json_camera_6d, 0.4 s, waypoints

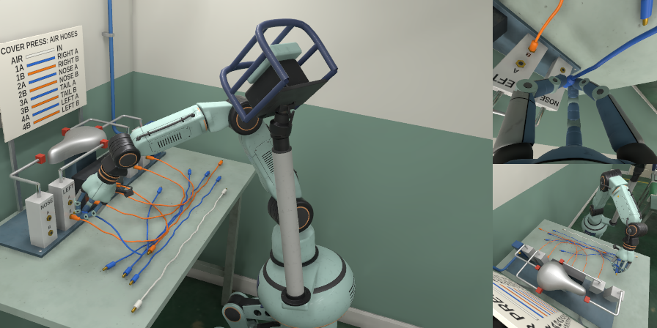R -477 144 1349, -58 72 39, -6 43 -90, 5, tips 0 -22 145, 4 1 148, -6 0 149. Base. Camera 919, 10 -89 -44
{"arm": {"position": [-0.477, 0.144, 1.349], "rotation": [0.811, 0.548, 0.206, -0.064, 0.433, -0.899], "gripper": 0.005, "thumb": [0.000, -0.022, 0.145], "index": [0.004, 0.001, 0.148], "middle": [-0.006, 0.000, 0.149]}, "base": [0.000, 0.000, 0.000]}

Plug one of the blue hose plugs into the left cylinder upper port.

{"arm": {"position": [-0.501, 0.132, 1.427], "rotation": [0.764, 0.640, 0.079, -0.248, 0.404, -0.880], "gripper": 0.035, "thumb": [0.000, 0.003, 0.131], "index": [-0.032, -0.018, 0.113], "middle": [0.033, -0.019, 0.112]}, "base": [0.000, 0.000, 0.001]}
